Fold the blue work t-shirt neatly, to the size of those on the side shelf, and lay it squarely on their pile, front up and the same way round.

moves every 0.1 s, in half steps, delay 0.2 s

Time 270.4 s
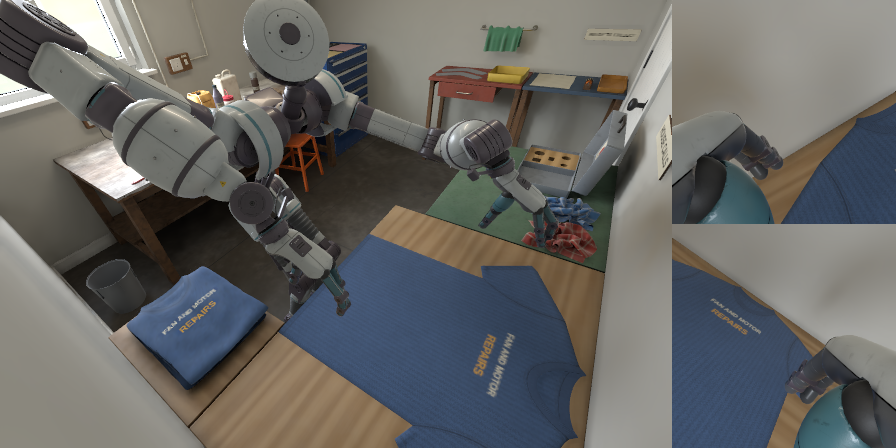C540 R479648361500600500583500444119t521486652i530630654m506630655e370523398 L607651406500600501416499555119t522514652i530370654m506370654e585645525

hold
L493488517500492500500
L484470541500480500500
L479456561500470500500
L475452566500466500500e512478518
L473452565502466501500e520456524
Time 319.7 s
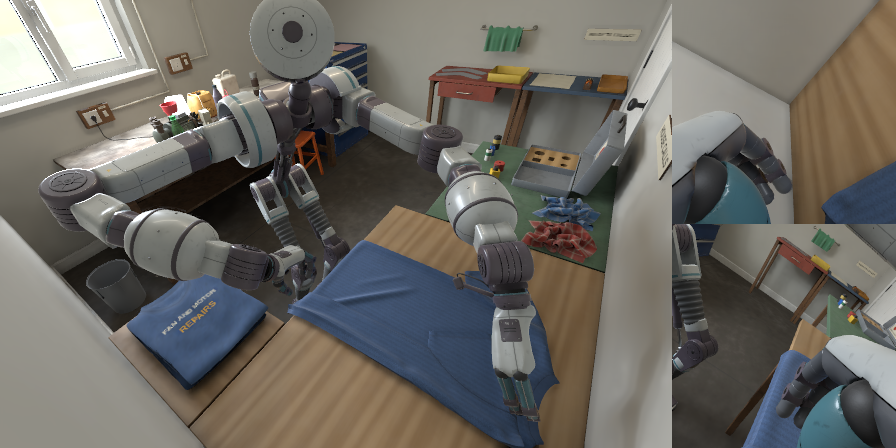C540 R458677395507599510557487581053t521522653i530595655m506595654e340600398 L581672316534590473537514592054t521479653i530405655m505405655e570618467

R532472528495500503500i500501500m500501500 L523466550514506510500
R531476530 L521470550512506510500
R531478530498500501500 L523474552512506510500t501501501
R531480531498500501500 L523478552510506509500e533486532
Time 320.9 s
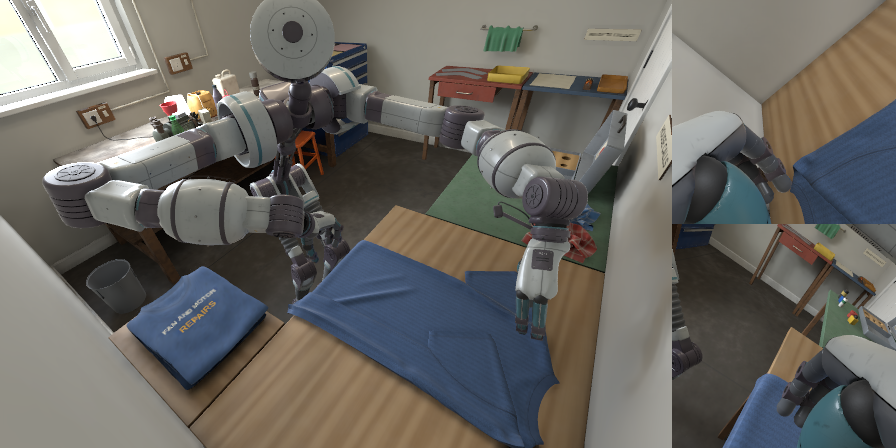C540 R478665413503600505558495581056t521520653i530596655m506596655e356591389 L594658349516598490545502589057t521481653i530403655m505404655e591611488

R530502540500500500500t500499500i500501500 L527506560505502505500
R530502540 L527506560504502507500
R532504540 L529508560
R532506540500500500500e542494485 L531510561503502505500e526506555
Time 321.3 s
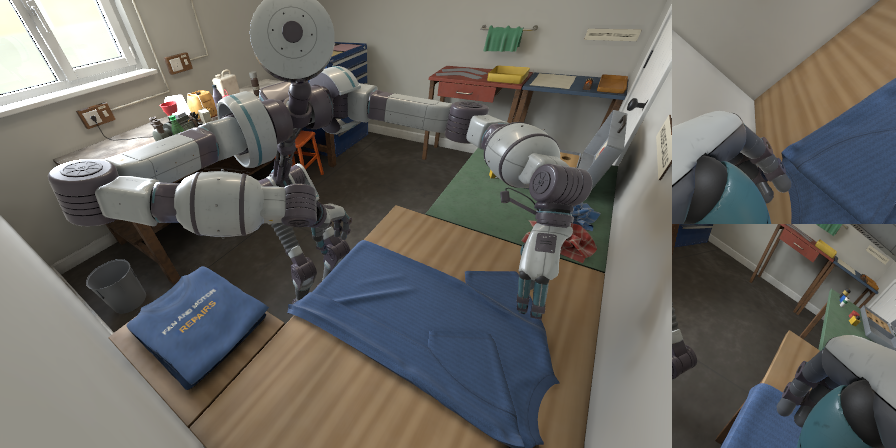C540 R485665421502600503558496581057t521520653i530597655m506597655e363588386 L600658361512599492547501588057t521481653i530403655m505403655e598612498

R532508542 L531512561503502505500t500501500i500499500e524504555
R529508544498500499500 L531514561502502507500e523508552
R529508544m500501500 L530516563502502507500
R531510544 L530516563503502505500
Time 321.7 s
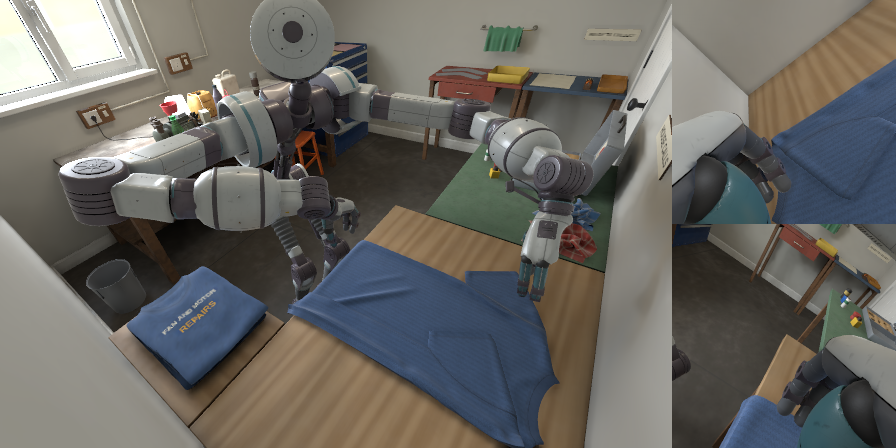C540 R492666429501600503558497581058t521519653i530597655m506597655e373586382 L606660373509599493548502588057t521481653i530403655m505403655e604614509

R531510544 L530516563503502505500m500499500
R531512544 L530518563505500505500
R531514544500500500500t501499500i500501500 L530520563505500505500e513508549
R531514546 L532518563503502505500e513506551
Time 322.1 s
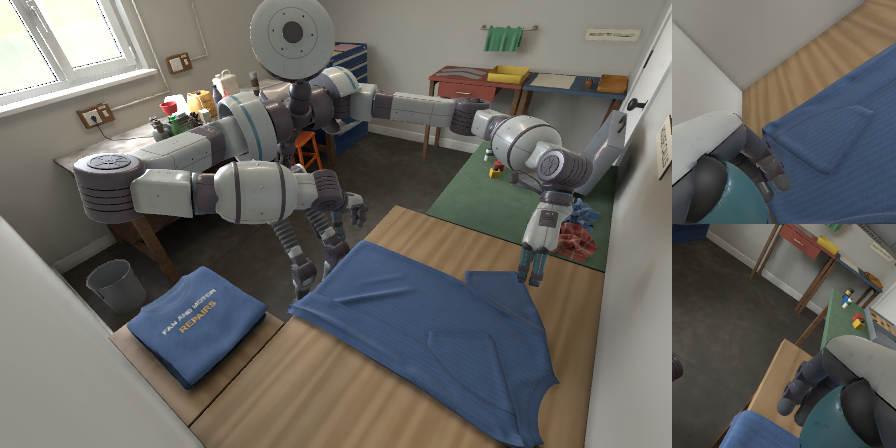C540 R498668438501600502558498581058t521519653i530597655m506598655e384583380 L612663386505600495549502587058t521481653i530403655m505403655e608617521

R529514545 L530520563503502505500e511510549
R527512539500500500500 L526520555503502505500e508510544
R522508531 L523514544503502505500t500501500i500499500
R516506523498500499500 L517512534
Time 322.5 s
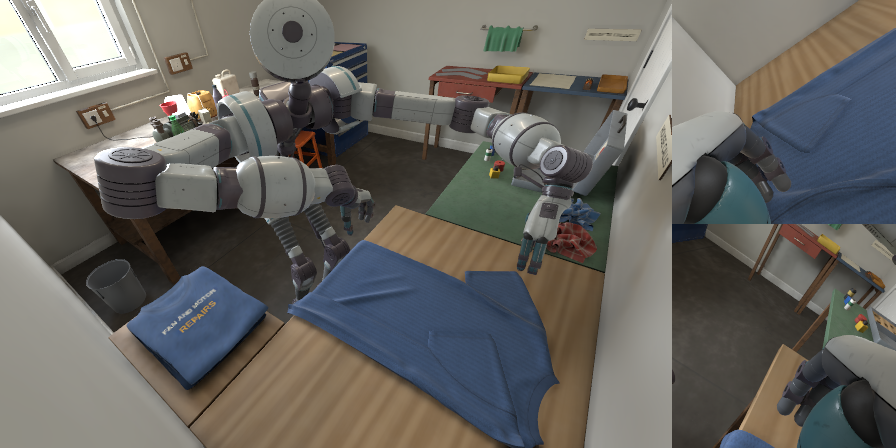C540 R505671447501600502558498581059t522518653i530598655m506598655e397579378 L619667399502600497550502587059t521481653i530403655m505402655e611619531

R510506517 L512508524503502503500
R506504510 L505504512
hold
L498502499
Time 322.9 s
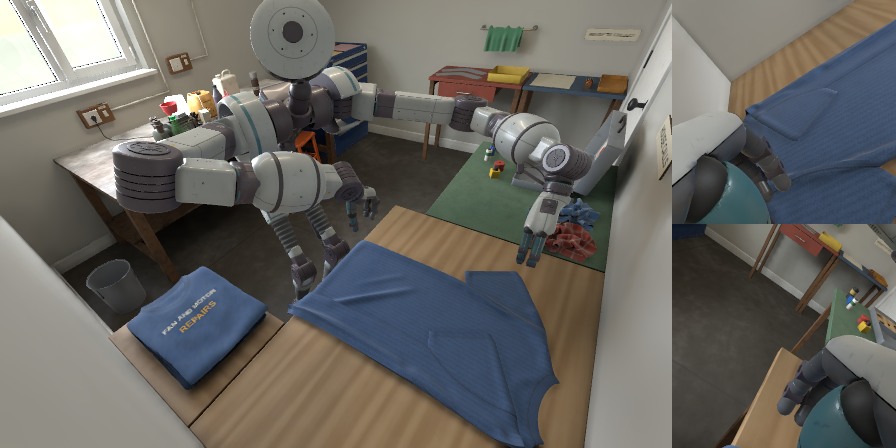C540 R509672453501600501558499581059t522518653i530598655m506598655e405577377 L622670407499600498551502586060t521482653i530402655m505402655e612620537

hold
hold
hold
hold
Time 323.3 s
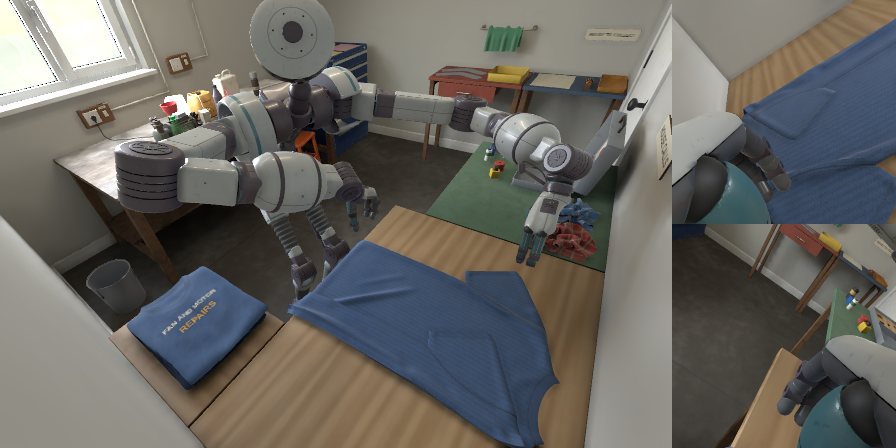C540 R509673453501600501558499581059t522518653i530598655m506598655e406577377 L623670407499600499551502586060t521482653i530402655m505402655e612620537

hold
L500502500
hold
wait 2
R498508499 L500508500
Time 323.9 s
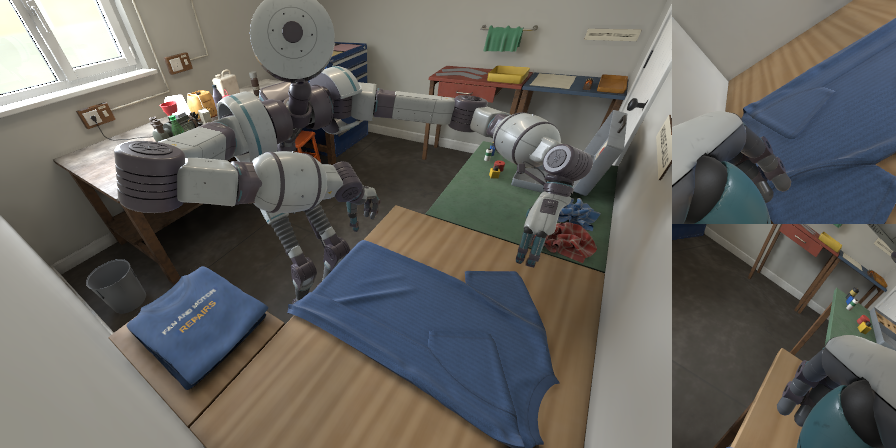C540 R509673453501600501558499581059t522518653i530598655m506598655e406577377 L623670407499600499551502586060t521482653i530402655m505402655e612620537

R498518499t500501500 L500518500t500499500m500501500
R496530499i500499500m500499500 L500532500i500501500
R496538499t500502500i500498500m500498500 L500540500t500498500i500502500m500502500
R494548498t500503500m500499500 L500552500498500501500t500497500
R492556498t500508499i500495499m500498499 L498562499t501492499i500505499m501503499e496522505
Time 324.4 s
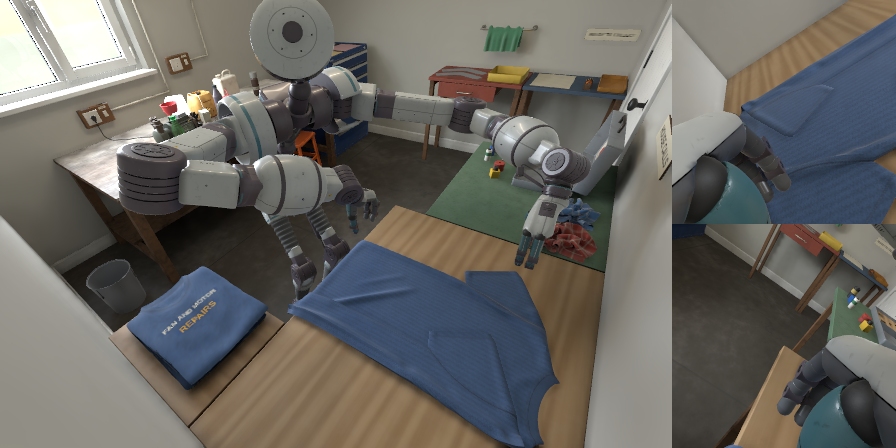C540 R509676453501600501558499581059t522519653i530598655m506598655e406578377 L623674407499600499551502586059t521482653i530402655m505403655e612622537

R492562498t500502500i500498500m500498500 L500566500t500498500i500502500m500502500
R492562498t500504500i500497500m500497500 L500564500t500496500i500504500m500503500
R494554498t500498500i500500501m500500501 L500558500t500502500i500500501m500501500
R494544500t500501500i500499500m500499500 L498548499t500498500i500502500m500501500
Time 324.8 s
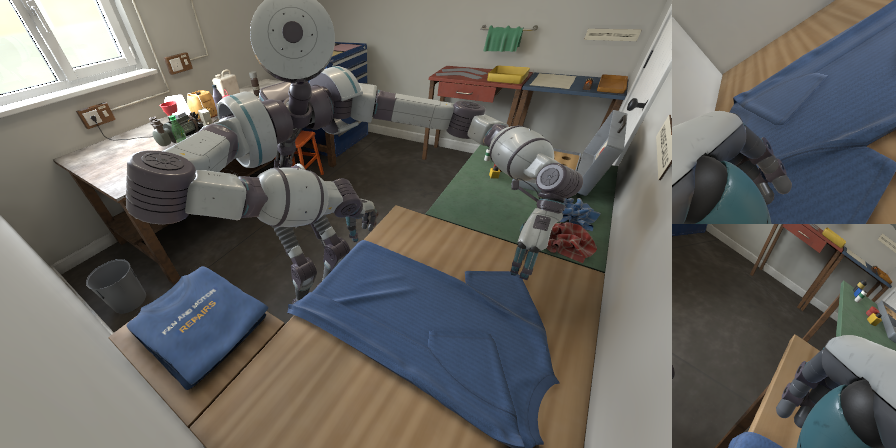C540 R507687453501600501558499581050t522524653i530594654m506595654e409583376 L622685407498600498551503586050t522476653i530406654m506405654e611627537

R496532501t500498500 L498534499498500499500t500501500i500499500
R496524501e499518496 L498524499
R498516499e499518498 L500518500
R498512499e499508498 L500514500
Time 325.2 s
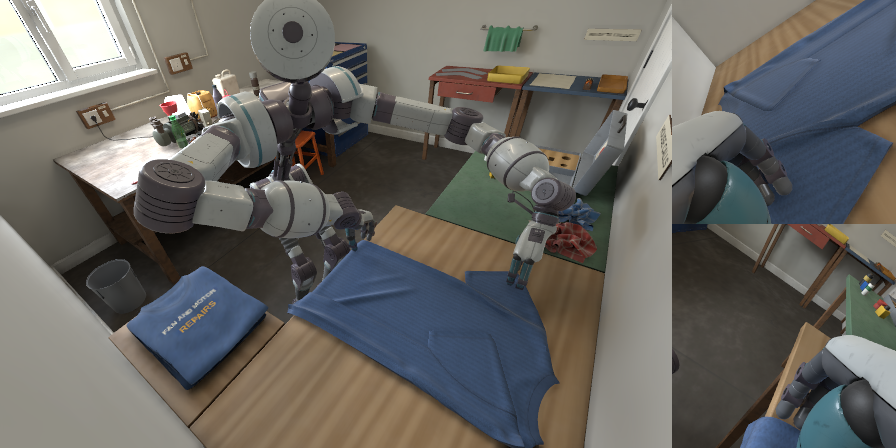C540 R506697453501600501558499581049t522524653i530593654m506594654e411587375 L622696407498600497551503586049t521476653i530407655m506407654e610632536

R500512500e506506500 L499514502
R502508501e504504499 L500508500i500501500
R500506500e502504499
Rt499501500e500504500 L500508500
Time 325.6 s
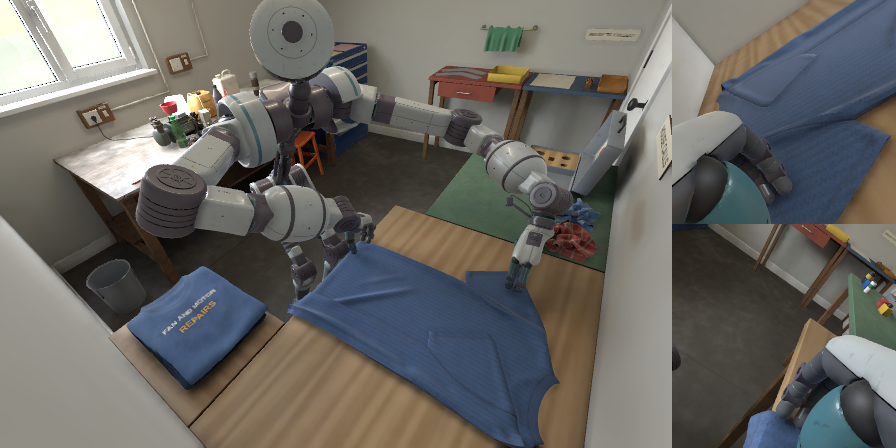C540 R506700452501600501558499581050t522523653i530593654m506594654e412590375 L622699407498600497551503586050t521477653i530406655m506407654e609634536

R501506498
Lt501501501
Rm500499500 Li500501500m500501500
R501506498t500502500i500499500 L501508498t501499500
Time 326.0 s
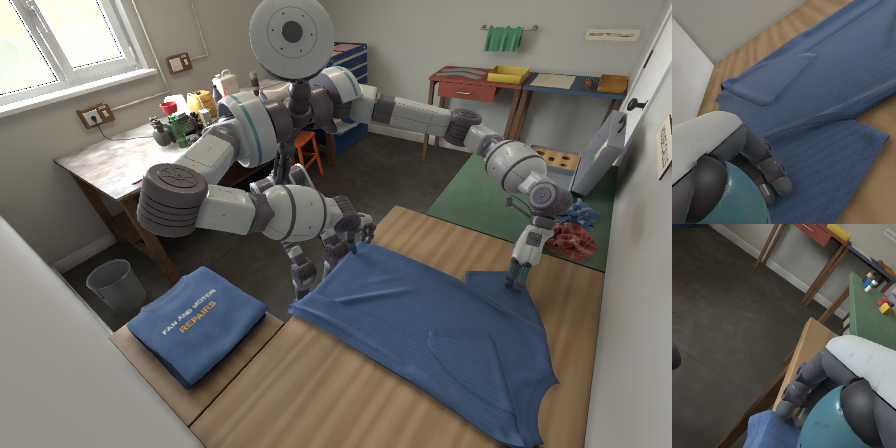C540 R506700453501600500558500581050t521522653i530593654m506594654e412590375 L622699407499600497551503586049t521477653i530407655m506407654e609634536

R499506496t501512498i500492499m500496499 L499508498t501489498i500508499m500504499
R498506493t502524495i500485497m500493498 L499508496t502478495i500514497m500507498
R496506493t503532492i500481495m500490497 L498508493t503468492i500520495m500511497
R497504495t502525493i500484496m500490498 L498506493t502475493i500516496m500510498
R497500495t501515496i500489498m500491499 L497502495t501485496i500511498m500509499
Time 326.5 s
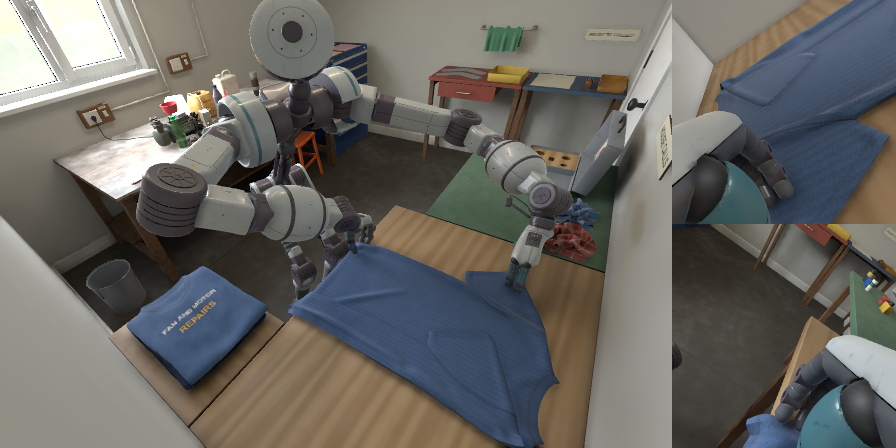C540 R505700452500600500558500581035t522532651i530585653m506590653e411590375 L622699407499600497551503586034t522468651i530415653m506411653e609634536

R497498495m500493500 L499498498i499507499m500507499
R495500495t501507499i499493499m500494500 L499500498t500495500i499506499m500505500
R495500495i499492499m500495500 L497500495t500496500m500504500
R497500495t500504500i500493499 L496502493t500499501i500505500m500502501
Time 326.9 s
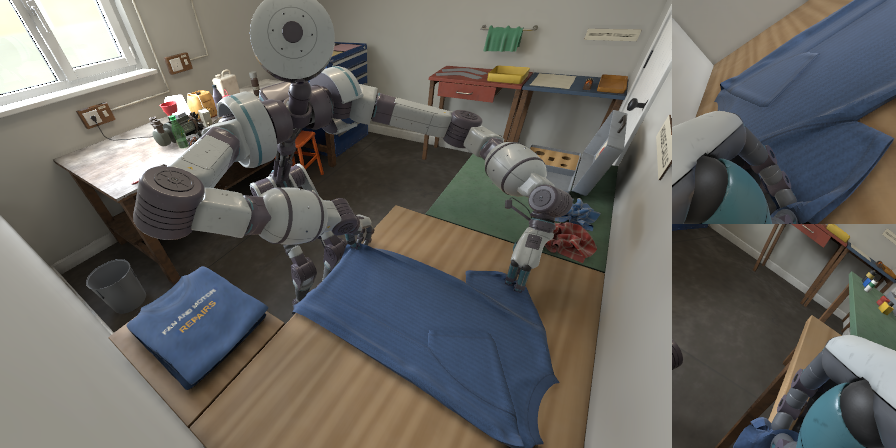C540 R505701451501600501558499581002t523553647i530573651m506578652e409591375 L621700406498600497551503586002t523447647i530428651m506423651e609634535

R498500493t500503500m500497500 Lt500500501
R498502493t500503500 L497500495m500501501
R495502495t500503500i500494499 L497502495t500497500i500505499m500502501
R495502495t500504499m500498500 L498502493t500496499m500503500
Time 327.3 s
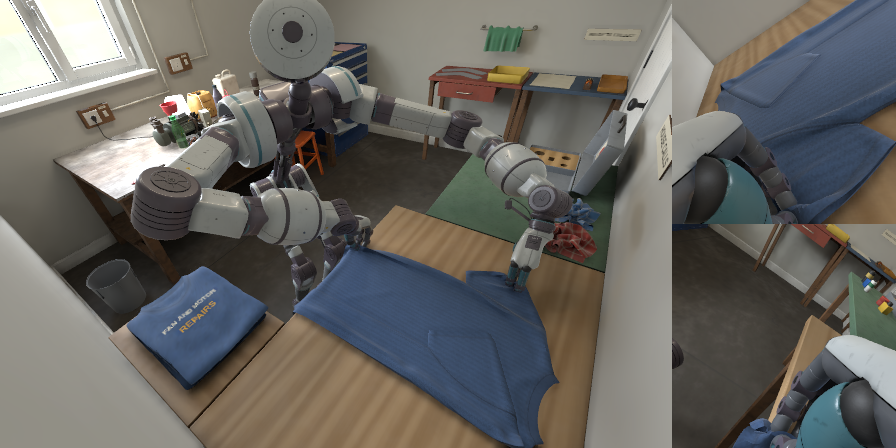C540 R504700450501600501558499581001t523552649i530572653m506574652e408591375 L621700405498600497551504586001t523449649i529429653m506426652e609634534

R494502492t501514495i499487496m500494499 L496502493t501486495i500511496m501506498
R494502490t502519492i499484494m501492498 L494502490t502480492i500515494m501507497
R494502490t502519492i499484494 L496502493i500516494
Rt502520492i500483494m500493498 Lt502480492m500504499
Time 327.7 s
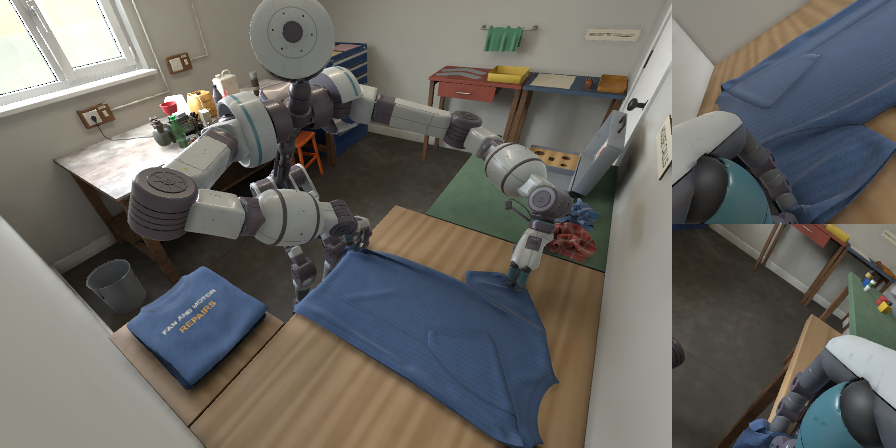C540 R503700449501600501558499581000t523552650i530571653m506572652e406591375 L620699404498600497551504586000t523449650i529430653m506430652e609634533

Ri500482493 Li499518493
Rt502521491i500481493m500493497 Lt502480491m500504499
Rt502522491m501493497 Lt502479491i499519493
Lm500504499
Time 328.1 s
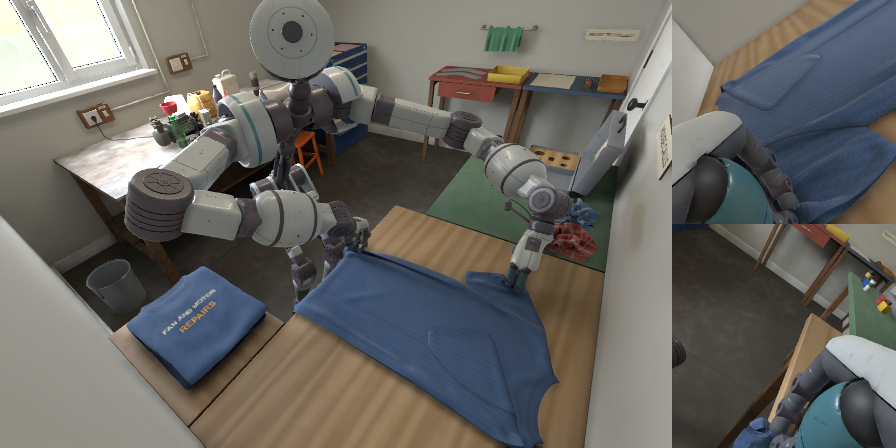C540 R502700448501600501558499581000t523552650i530571654m505569653e404592375 L620699403498600497551504586000t523447650i530429654m506434651e608634532

Ri498481492m501492497
R500504500t502522490 Lt502478490i499520492m500504498
Rt502523490i498480492 L500504500t502477490
hold
Lm500504499
hold
L500502500
R501502498i500479492m500492497 L500498500i499521492
R501502498502500499500 L501492498
R501500498i500479491m500492496 L501484498501500498500t502476490m501504498e504484501
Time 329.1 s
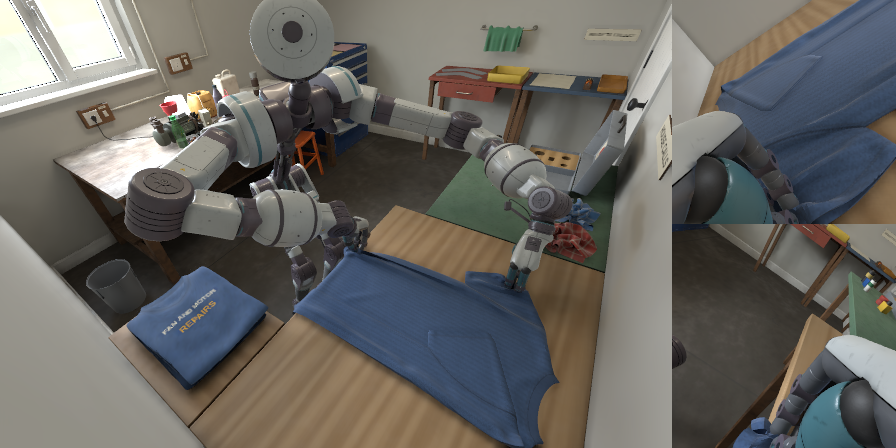C540 R502700448501600501558499581000t522552651i529570654m507569653e404592375 L620699403498600497551504586000t523448651i530429654m506436652e608634532

R499496498502500499500t503525489m500492496 L499476498e505476504
R499492498503500497500 L497466497501500496500e505476504
R499490498503500497500 L495464495t502476489i497522491m500505498
R499488498505500497500 L491458489501500496500
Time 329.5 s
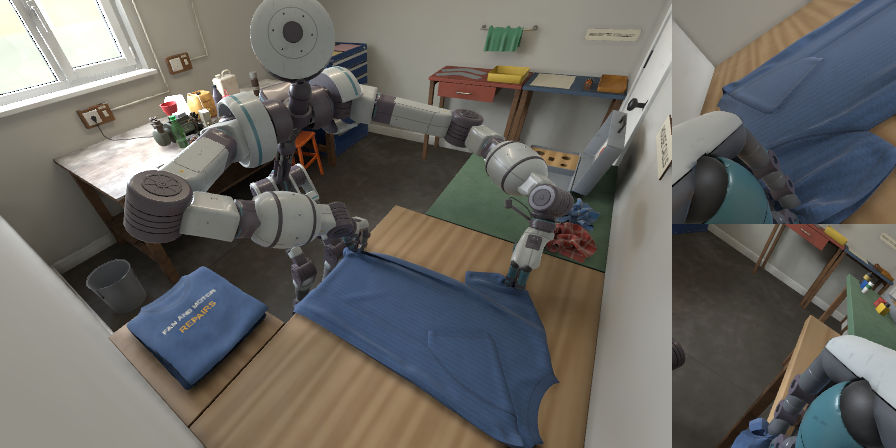C540 R502700447501600502558497581000t523552651i531569655m506568653e403593375 L620696402499600497551503586000t523447651i532430655m507436652e609632533

R497488495505500497500m501492496 L488456484499500496500
R495488495505500495500 L486454482499500496500
R495488495505500495500 L485456479501500496500t503475489
R495488495505500495500 L482456476501500496500
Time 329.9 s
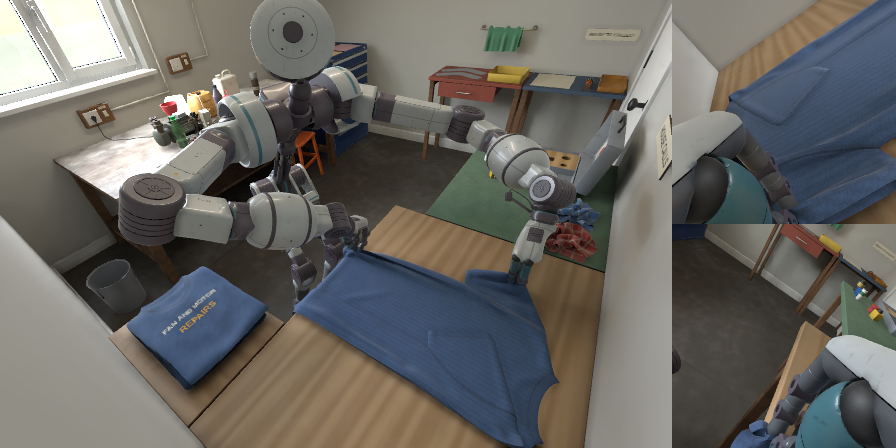C540 R502697447504600505558493581000t523552651i531569654m506567653e398595375 L618688400502600497551501586000t522447651i529430655m506436652e610628532

R496488493507500498500 L481460472501500496500m500506497e498472477
R494488490507500498500 L480460469499500496500
R494490492505500497500 L476464466499500496500
R492490492505500495500 L475466464501500496500i501523490
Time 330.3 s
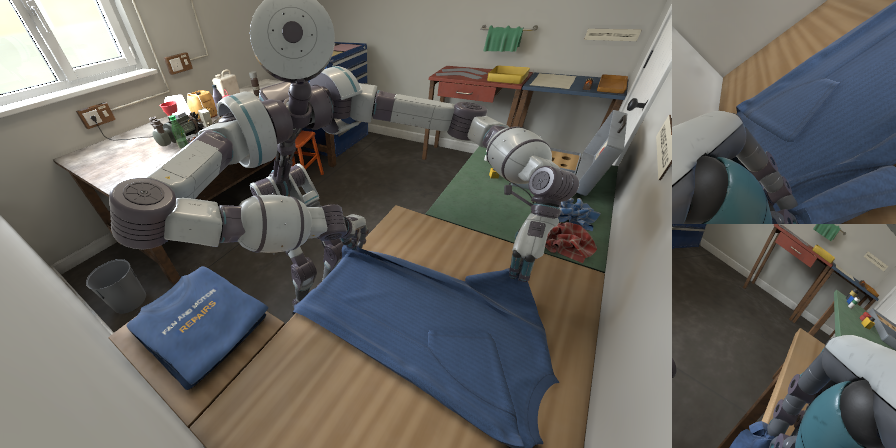C540 R501695446507599509558488581000t523552651i531569654m506567653e392597376 L615679396505600498551500586000t521447651i528430655m506436652e610623528

R494490490505500495500 L475468464501500496500
R493492488505500497500e478504504 L472470461500500494500t503475489
R493492490505500497500e478500504 L470474458i494520491
R493492490505500497500e478498504 L469476456499502496500
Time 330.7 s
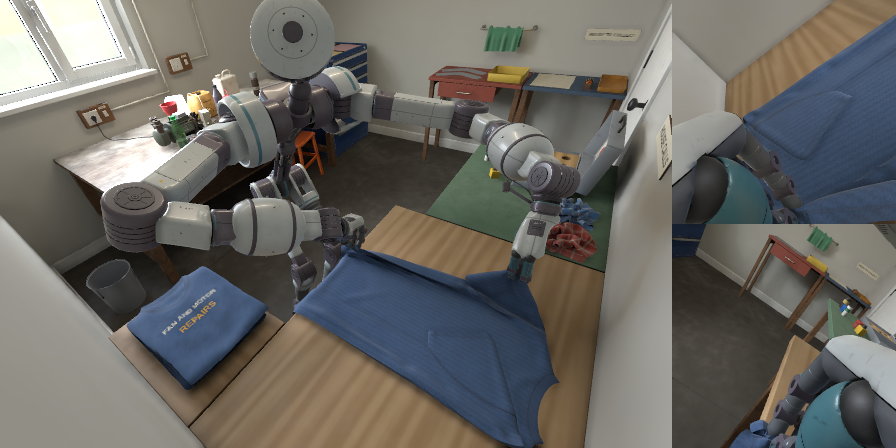C540 R500692444510599513557484580000t523552651i531569654m506567653e386600377 L610672389508600498551498586000t523445651i535432655m505436652e608619522

R493494490505500495500e480498505 L469478456501502496500
R493496488505500495500e480504505 L467484455502500494500i497521491m501507497
R491496487505500497500 L467488453
R491496487507500498500 L466492451499500496500e481484457
